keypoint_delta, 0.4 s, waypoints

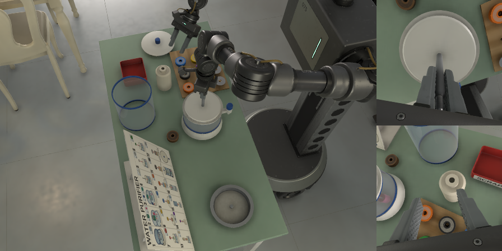R -48 1130 1012, -42 77 -49, -76 0 65, 50. L 61 1134 777, 0 100 0, 35 0 94, 11. Camera 2077, 0 87 49, 100 0 0

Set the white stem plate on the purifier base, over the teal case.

R508510503522500489494500499 L501500500503500512493500488
